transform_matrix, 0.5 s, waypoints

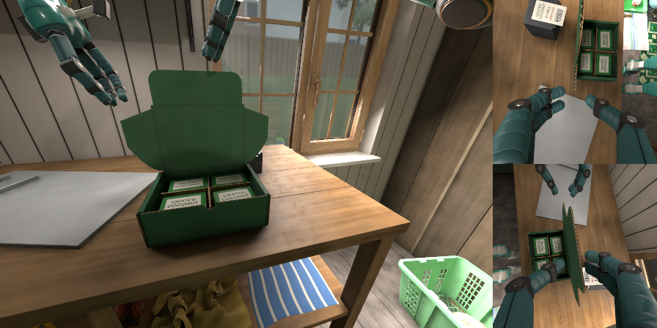R 570 -27 320, 22 42 -88, 98 -6 21, 29, tips 0 -24 145, 12 23 147, -12 23 147. L 578 170 241, 1 -36 -93, -100 -7 1, 30, tips 0 24 145, 12 -23 146, -12 -23 146. Base. Head -11 23. Camera 196 -18 242, 90 -18 -39, -20 -98 0
right matrix: -0.033 0.976 0.216 0.570 0.907 -0.062 0.418 -0.027 0.421 0.210 -0.883 0.320; gripper: 0.029; thumb: 0.000 -0.024 0.145; index: 0.012 0.023 0.147; middle: -0.012 0.023 0.147
left matrix: 0.067 -0.998 0.014 0.578 -0.929 -0.067 -0.363 0.170 0.363 0.012 -0.932 0.241; gripper: 0.030; thumb: 0.000 0.024 0.145; index: 0.012 -0.023 0.146; middle: -0.012 -0.023 0.146
base: 0.000 0.000 0.000
head: -0.198 0.398

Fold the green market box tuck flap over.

right matrix: -0.035 0.974 0.223 0.578 0.905 -0.064 0.420 -0.016 0.423 0.216 -0.880 0.317; gripper: 0.025; thumb: 0.000 -0.021 0.145; index: 0.012 0.019 0.147; middle: -0.012 0.019 0.147
left matrix: 0.067 -0.998 0.015 0.578 -0.929 -0.068 -0.364 0.170 0.364 0.011 -0.931 0.241; thumb: 0.000 0.025 0.145; index: 0.012 -0.022 0.146; middle: -0.012 -0.022 0.146
